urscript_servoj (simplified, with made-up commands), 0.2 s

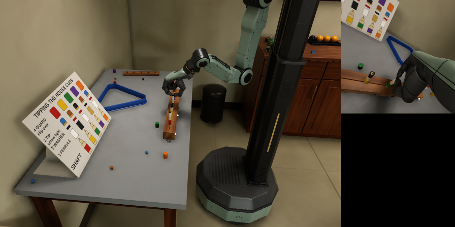R joints -40 -2 127 -34 -100 46, 457 184 117, 4 -1 -100, 94 -33 4, 0, tips 22 41 128, 25 67 131, 8 54 78, -13 51 69. Torso joints 693. Base. Camera 345 1323 767, 9 -83 -55, -99 -11 1
servoj([-0.7046, -0.0432, 2.2182, -0.5875, -1.7457, 0.8059])
rq_move(255)
set_thumb([0.022, 0.041, 0.128])
set_index([0.025, 0.067, 0.131])
set_middle([0.008, 0.054, 0.078])
set_ring([-0.013, 0.051, 0.069])
set_torso([0.693])
set_base([0.000, 0.000, 0.0000])

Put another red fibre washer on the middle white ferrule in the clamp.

servoj([-0.7046, -0.0435, 2.2169, -0.5875, -1.7446, 0.8068])
rq_move(251)
set_thumb([0.022, 0.039, 0.128])
set_index([0.025, 0.068, 0.131])
set_middle([0.008, 0.053, 0.078])
set_ring([-0.013, 0.050, 0.070])
set_base([0.000, 0.000, 0.0001])
